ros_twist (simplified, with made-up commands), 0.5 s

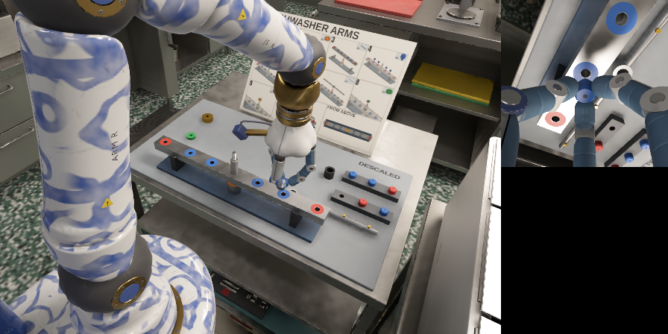R 399 -97 123, 0 -1 -100, 100 0 0, 13, tips 0 -14 146, 13 8 146, -12 7 146. Base. Camera -49 -270 598, 64 36 -68, 51 -86 3

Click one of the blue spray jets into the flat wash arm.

twist: {linear: {x: 0.001, y: 0.000, z: -0.026}, angular: {x: 0.00, y: 0.00, z: 0.00}}
gripper: {position: 0.000}
thumb: {thumb_x: 0.000, thumb_y: 0.000, thumb_z: 0.000}
index: {index_x: 0.000, index_y: 0.000, index_z: 0.000}
middle: {middle_x: 0.000, middle_y: 0.000, middle_z: 0.000}
cmd_vel: {linear: {x: 0.000, y: 0.000}, angular: {z: 0.000}}
